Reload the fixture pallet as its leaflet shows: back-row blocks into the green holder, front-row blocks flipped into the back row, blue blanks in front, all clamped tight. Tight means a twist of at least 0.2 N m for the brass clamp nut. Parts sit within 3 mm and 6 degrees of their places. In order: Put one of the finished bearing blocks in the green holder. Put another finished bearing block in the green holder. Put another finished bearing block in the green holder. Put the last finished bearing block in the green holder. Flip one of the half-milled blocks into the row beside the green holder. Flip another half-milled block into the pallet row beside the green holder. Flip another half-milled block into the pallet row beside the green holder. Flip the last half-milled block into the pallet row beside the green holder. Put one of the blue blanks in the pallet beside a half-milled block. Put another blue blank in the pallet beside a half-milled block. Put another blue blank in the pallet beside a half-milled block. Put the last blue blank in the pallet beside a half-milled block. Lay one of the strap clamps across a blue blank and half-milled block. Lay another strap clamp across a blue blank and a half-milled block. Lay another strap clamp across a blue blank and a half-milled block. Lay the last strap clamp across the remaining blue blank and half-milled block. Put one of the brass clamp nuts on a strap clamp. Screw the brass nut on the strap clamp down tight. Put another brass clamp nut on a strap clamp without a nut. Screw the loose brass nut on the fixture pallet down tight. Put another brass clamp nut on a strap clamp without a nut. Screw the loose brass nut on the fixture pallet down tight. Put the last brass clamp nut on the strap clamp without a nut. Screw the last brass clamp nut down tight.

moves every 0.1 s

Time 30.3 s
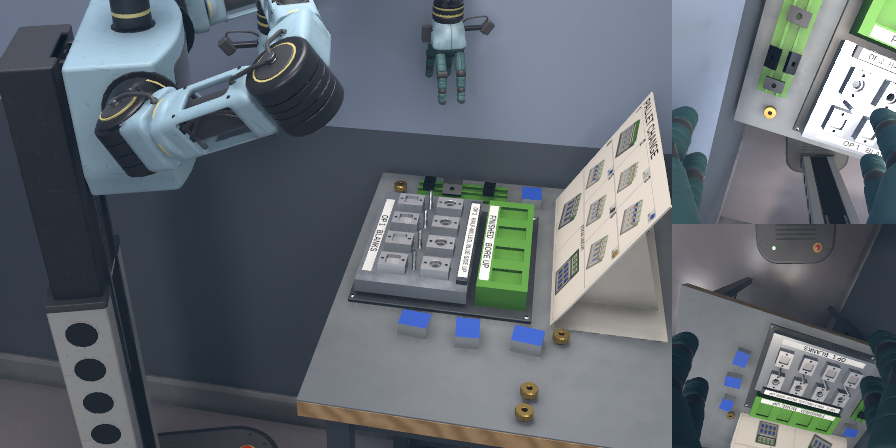C533 R482649558500600500489500599112t519434631i519566631m481566631r481434631e492606484 L556677643500600500511500401112t519566631i519434631m481434631r481566631e482627662

R499500500 L498499500
R499498499 L498497500
R499493499e500494500 L498492499e501493497
R498485499e500486500 L499485499e501486497
R498476500e500478500 L499476499e502478497
R498469500e500474501 L498469500e502474497
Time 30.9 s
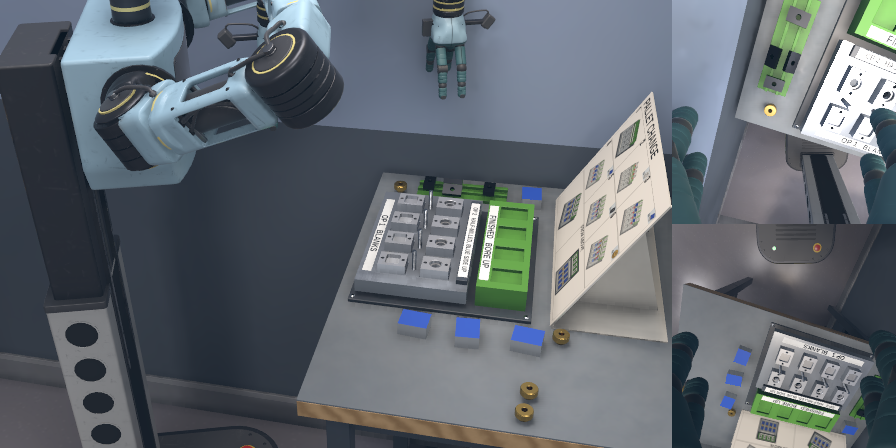C533 R482646558500600500489500599112t519434631i519566631m481566631r481434631e491602484 L556674643499600500511500401112t519566631i519434631m481434631r481566631e482623662

R499469500e500474501 L498469500e501473497
R499471500e500475500 L498471500e501474497
R499475500e501476500 L499474500e502476497
R499475499e501475500 L499474499e502475497
R498473499e501473500 L499472499e501473498
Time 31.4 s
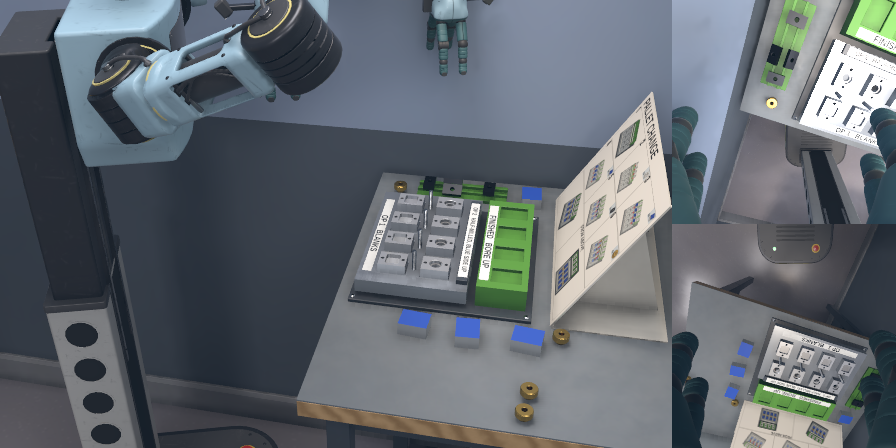C533 R482634559500600500489500599112t519434631i519566631m481566631r481434631e491591484 L556662643500600500511500401112t519566631i519434631m481434631r481566631e482612662

R498470499e500472500 L498471499e501471498
R498471500e500473500 L498471499e501472498
R498473500e501475500 L498473500e501474498
R499474500e501475500 L498473500e501475498
R499474499e501474500 L498474500e501475498
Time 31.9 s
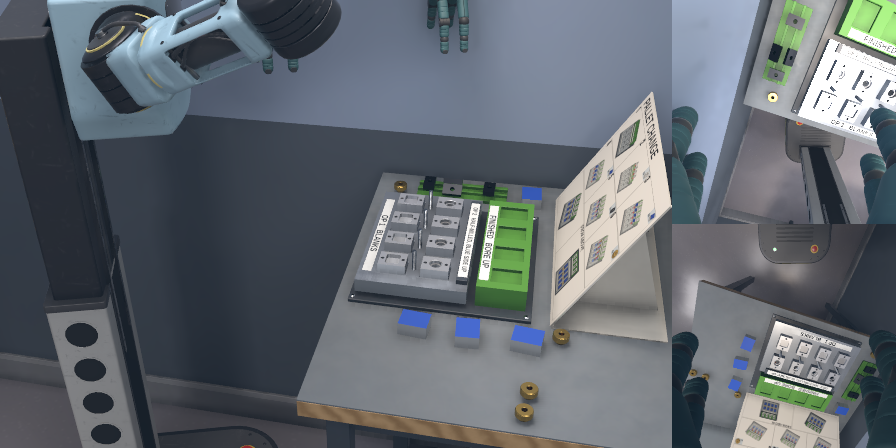C533 R482621558500600500489500599112t519434631i519566631m481566631r481434631e491580484 L556650643500600500511500401112t519566631i519434631m481434631r481566631e482601662

R499476499e501474499 L498475500e501474498
R498480499e501477499 L498480499e501477498
Re501485500 L498487499
hold
R499497500
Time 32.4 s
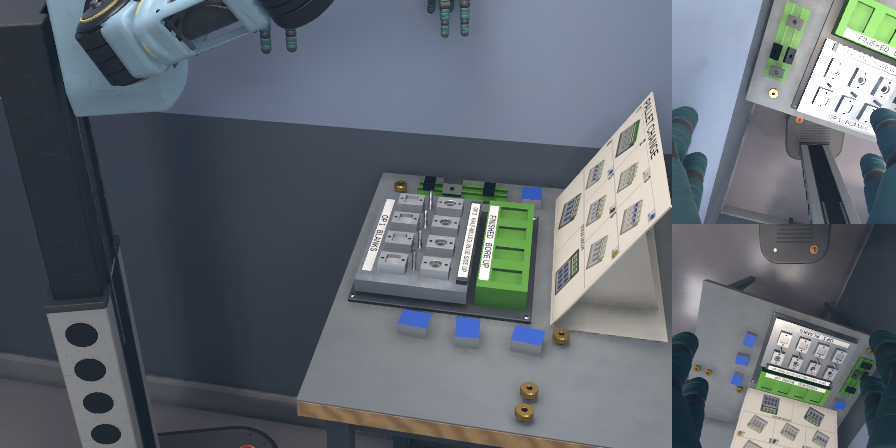C533 R482615558500600500489500599112t519434631i519566631m481566631r481434631e492572484 L556643643499600500511500401112t519566631i519434631m481434631r481566631e481593662

R500498500
hold
hold
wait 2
R499501500
R501503502501499500500e504508500
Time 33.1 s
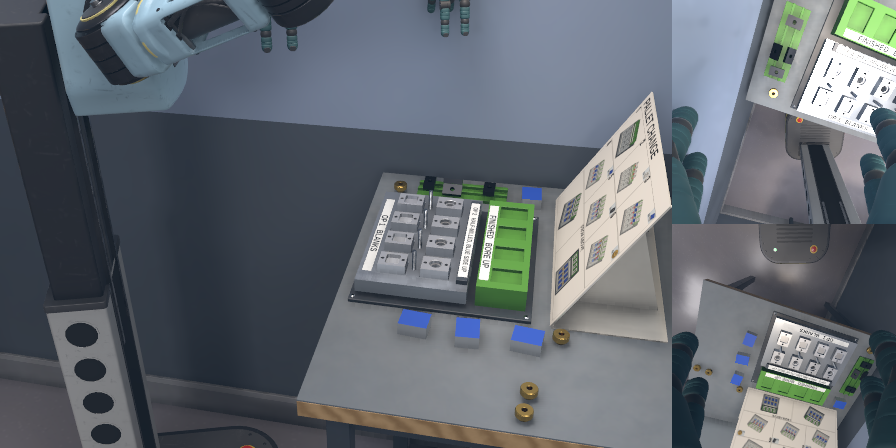C533 R482614559500600500489500599112t519434631i519566631m481566631r481434631e492571484 L556643643499600500511500401112t519566631i519434631m481434631r481566631e481593662

R504506504503499500500e507515500
R507509506505498500500e510523500
R510512508506498500500e513531501
R512515510508498499500e514539501
R515518512510499499500e513546501
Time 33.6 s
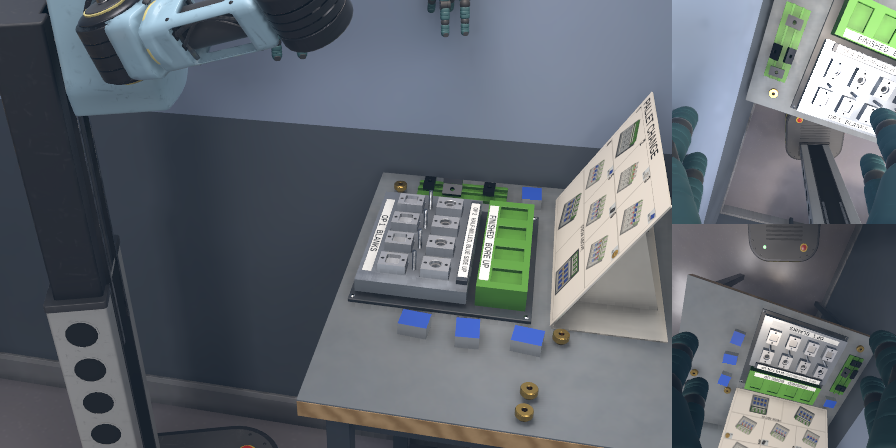C533 R485618562499600506487494599112t519434631i519566631m481566631r481434631e496581485 L556643643499600500511500401112t519566631i519434631m481434631r481566631e481593662

R517522513511501499500e511552500
R520525513513503500500e508561500
R522528513514505500500e503568501
R524532511514508500500e496573499
R525536507513512501500e489575499
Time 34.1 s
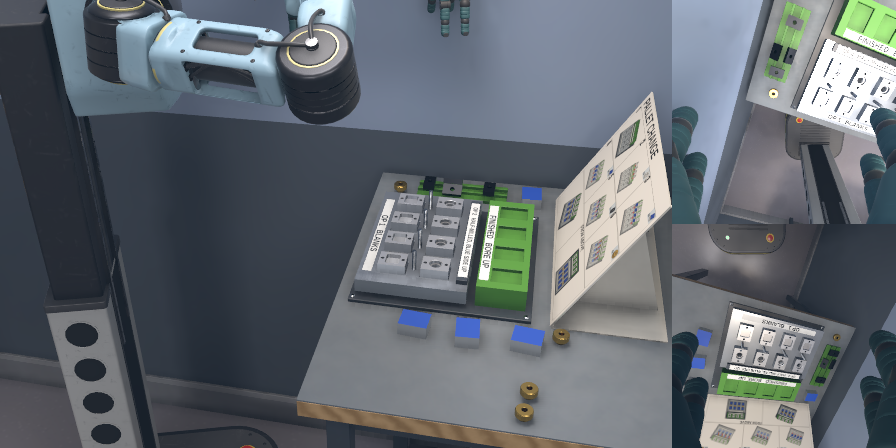C533 R493627567499598522489478597112t519434631i519566631m481566631r481434631e499605485 L556643643499600500511500401112t519566631i519434631m481434631r481566631e481593662

R526540502512515501500e480577498
R526546496511518502500e471577498
R525551489508522502500e462574497
R523556481505524503500e454569496
R518561472502526503500e447563496
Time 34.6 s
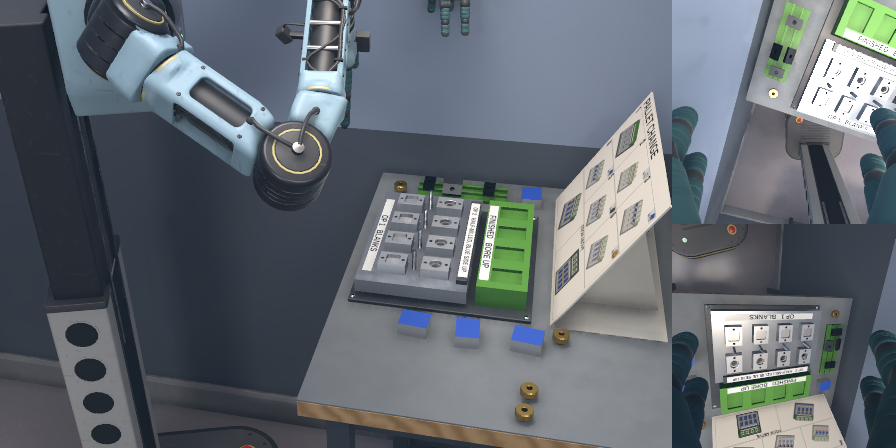C533 R504645568501593537513463592112t519434631i519566631m481566631r481434631e487636484 L556643643499600500511500401112t519566631i519434631m481434631r481566631e481593662

R512565464498527504500e442556495
R505567458494527505500e439547496
R498567453491526506500e438538496
R491565449489524506500e439530496
R485560448487522507500e442523496
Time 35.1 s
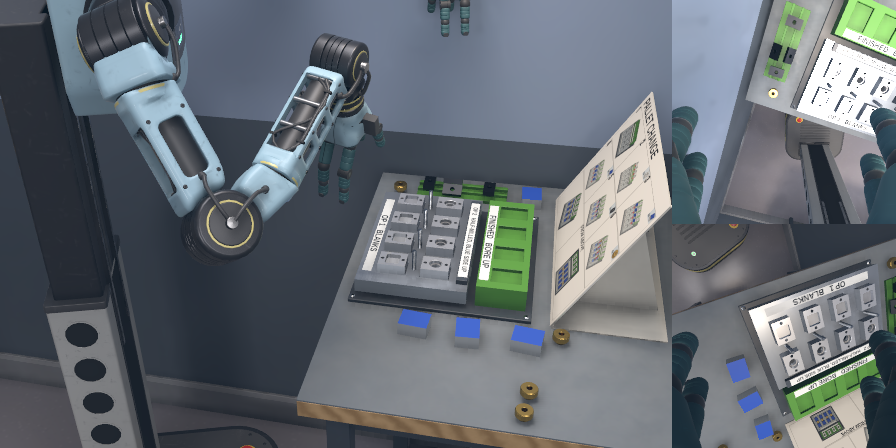C533 R509671553507595531547469583112t519434631i519566631m481566631r481434631e462655480 L556643643499600500511500401112t519566631i519434631m481434631r481566631e481593662

R480554449486520507500e447517497
R477547452486517506500e453511498
R476539457487514505500e460507498
R478530464489511505500e468504498
R482522473491508504500e477502499
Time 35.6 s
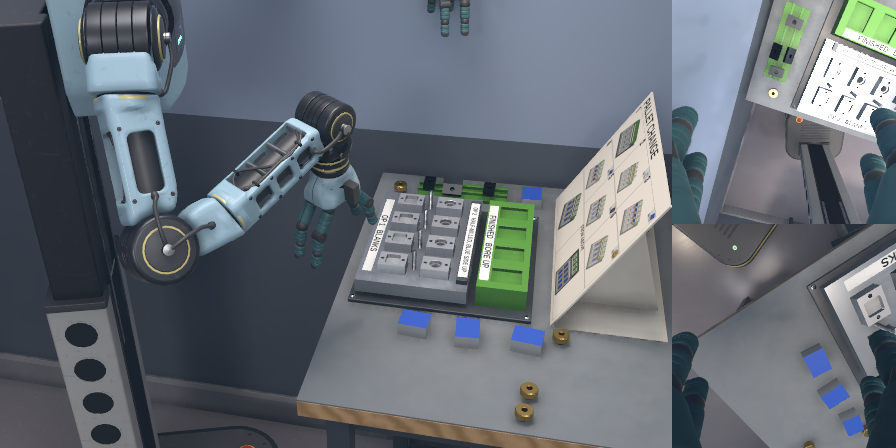C533 R501693532504599512570489571112t519434631i519566631m481566631r481434631e443660478 L556643643499600500511500401112t519566631i519434631m481434631r481566631e482593662

R488514482494505503500e486501500
R493507490496503501500
hold
hold
hold
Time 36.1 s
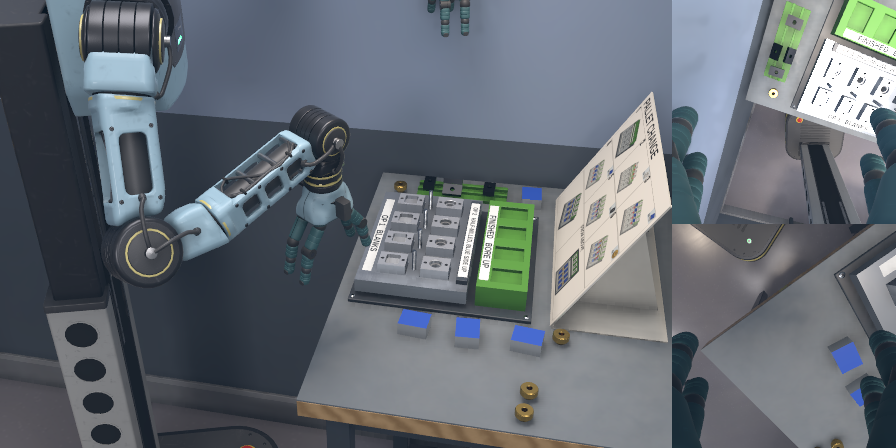C533 R499696527502600506573494568112t519434631i519566631m481566631r481434631e439660477 L556643643499600500511500401112t519566631i519434631m481434631r481566631e482593662

hold
hold
hold
R498499500
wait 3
L499500499
L499506493498500499500
L500516481495500499500
L499530464490500499500
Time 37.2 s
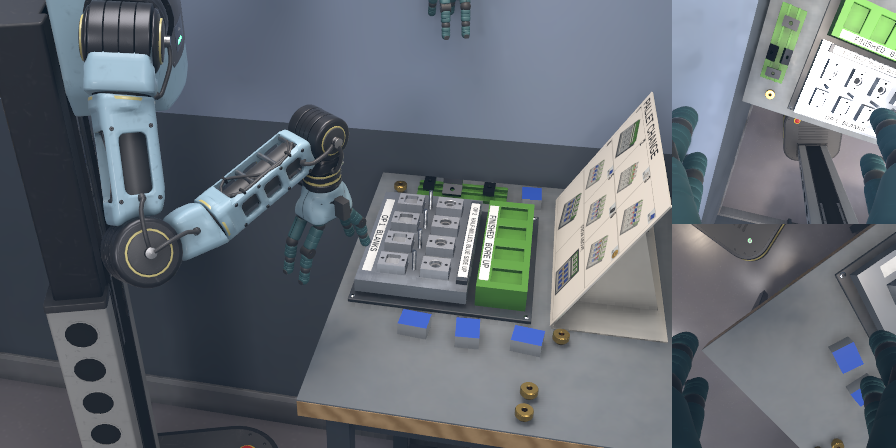C533 R498696527502600506573494568112t519434631i519566631m481566631r481434631e439660477 L556644642500600499511499401112t519566631i519434631m481434631r481566631e482594662

L497544445484500499500
L492555425477498499500
L484561407470495500500
L474562391463491502500e496558493
L463557379457486506500
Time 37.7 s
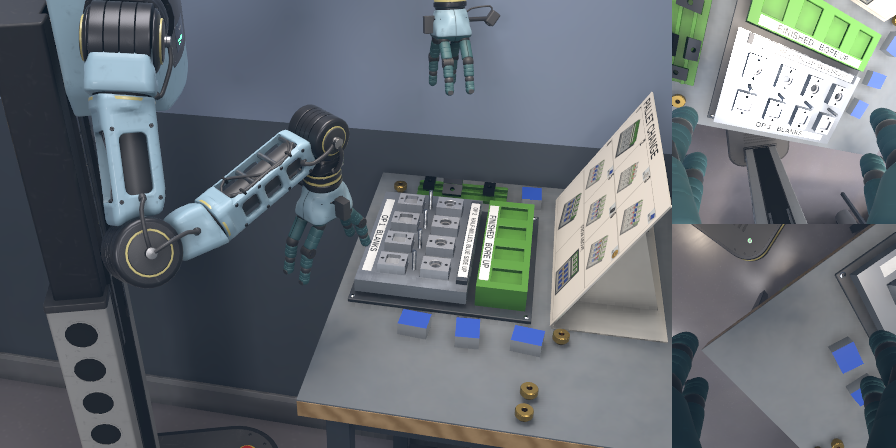C533 R499696527502600506573494568112t519434631i519566631m481566631r481434631e439660477 L554666609502594467515467407112t519566631i519434631m481434631r481566631e483609659

L454545373451480511500
L448528374447474516500
L447509382443468523500e466577487
L451491399441462530500e455578486
L460478422441457537500e445576485
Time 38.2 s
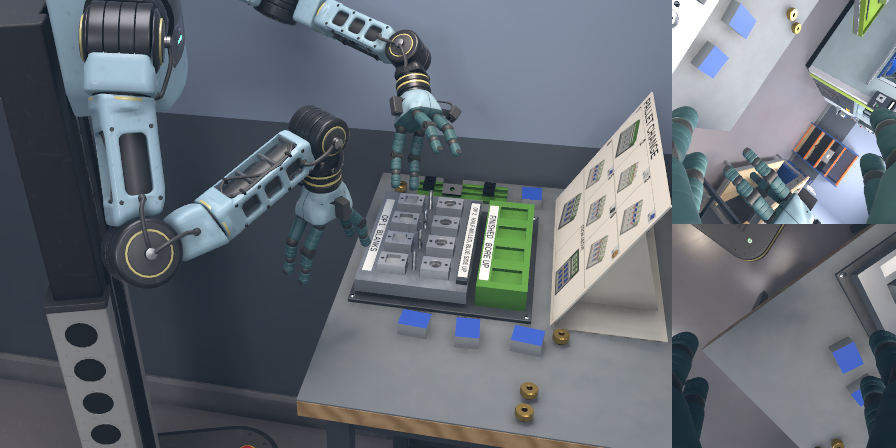C533 R499696526502600506573494568112t519434631i519566631m481566631r481434631e439660477 L537677557510550414552424462112t519566631i519434631m481434631r481566631e474637654

L473472451442453542500e436569484
L486474480444450547500e429562483
L496482507447449550500e423553483
L501496531450449551500
L502510549454449550500
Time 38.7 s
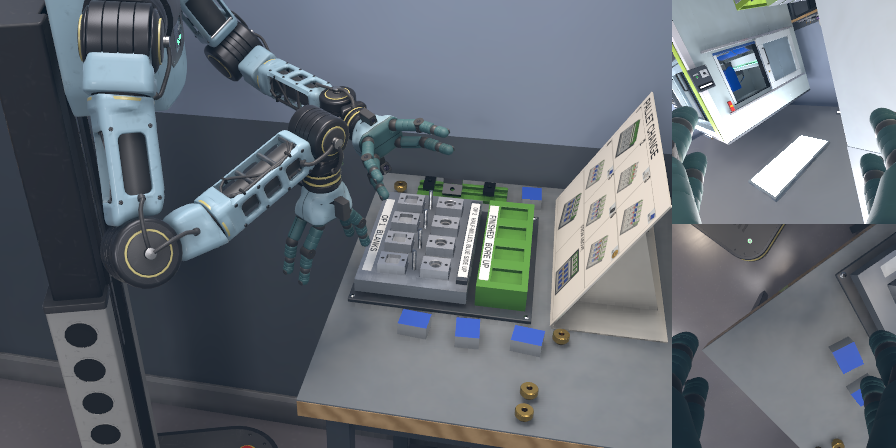C533 R498696526502600506573494568112t519434631i519566631m481566631r481434631e439660477 L533667547559500419579477557112t519566631i519434631m481434631r481566631e448660647

L498524561460451547500
L492534566465454544500e425517481
L485540566470458540500e432510483
L480541561475462534500e441504485
L477538553481468528500
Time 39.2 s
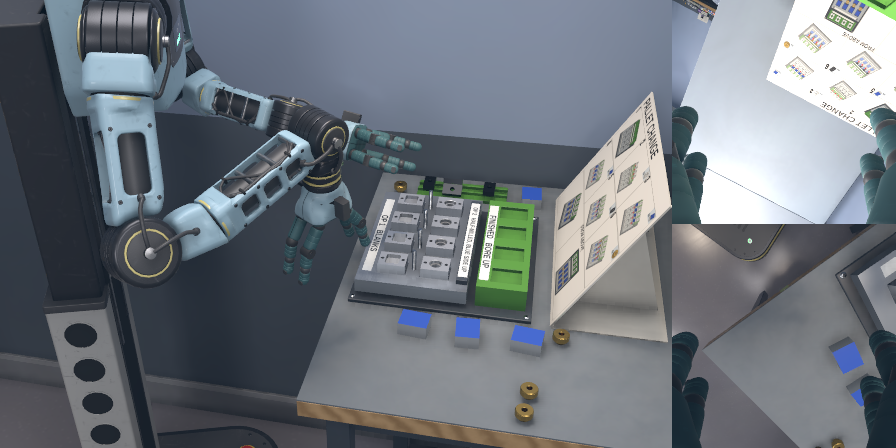C533 R498696526502600506573494568112t519434631i519566631m481566631r481434631e439660477 L530680573592516465523549584112t519566631i519434631m481434631r481566631e420667641

L478531542486474522500
L482522530491481516500
L489513518
L494507509
L497503504499497502500
